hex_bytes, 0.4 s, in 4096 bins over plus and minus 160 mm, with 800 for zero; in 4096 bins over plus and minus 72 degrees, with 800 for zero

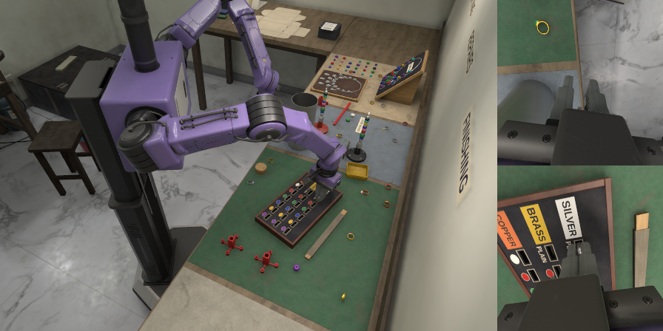R 244 888 744, 0 100 0, 73 0 -69, 5. L 59 818 1047, 0 100 0, -74 0 67, 20. Base. Camera 930, -1 70 71, 100 1 0

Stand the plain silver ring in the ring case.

800803819800800800FFF800800800800800800C83800800800
